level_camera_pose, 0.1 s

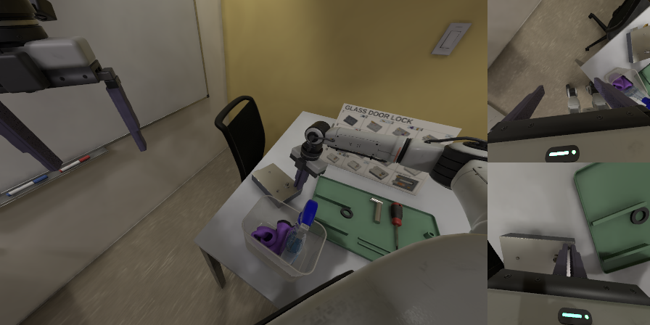R 230 540 438, -1 100 0, 50 0 -86, 7. L -266 191 233, 0 100 0, 92 0 39, 128. Base. Head -23 43. Camera 598, 0 68 73, 100 0 0
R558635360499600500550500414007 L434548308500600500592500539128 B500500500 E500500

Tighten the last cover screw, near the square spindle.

R558635360500600500505500400000
